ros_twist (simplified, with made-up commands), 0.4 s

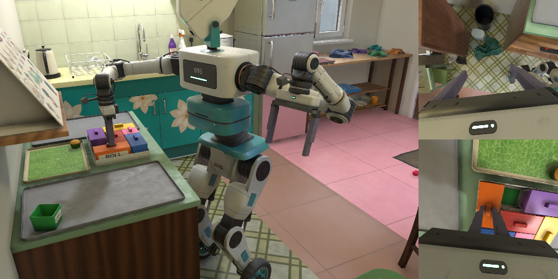R 456 -226 88, 0 0 -100, -32 -95 0, 25. L 225 499 221, 26 0 -97, 0 -100 0, 128. Base. Camera 1091 1087 675, -62 -68 -39, -73 68 -2

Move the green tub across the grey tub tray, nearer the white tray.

right_twist: {linear: {x: 0.000, y: -0.001, z: 0.053}, angular: {x: 0.00, y: 0.00, z: 0.00}}
right_gripper: {position: 0.025}
left_twist: {linear: {x: 0.000, y: 0.000, z: 0.000}, angular: {x: 0.00, y: 0.00, z: 0.00}}
left_gripper: {position: 0.128}
cmd_vel: {linear: {x: 0.000, y: 0.000}, angular: {z: 0.000}}
